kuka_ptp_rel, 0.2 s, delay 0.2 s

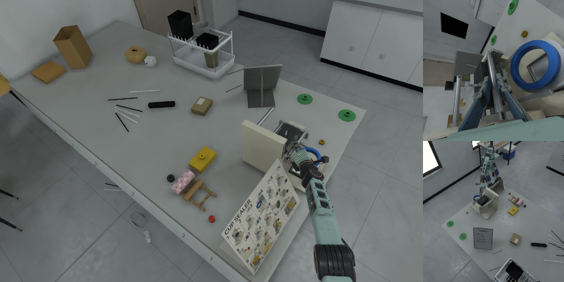R joints 54 71 -9 47 114 6 130, 541 -777 211, 52 -74 -43, -64 0 -77, 17. Torso joints 371. Base. Camera 315 -6 1243, 45 -43 -78, -78 -61 -11

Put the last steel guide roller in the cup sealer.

PTP_REL {A1 -0.59, A2 0.47, A3 -1.54, A4 0.09, A5 2.15, A6 0.68, A7 -0.75}
GRIP(0.2)
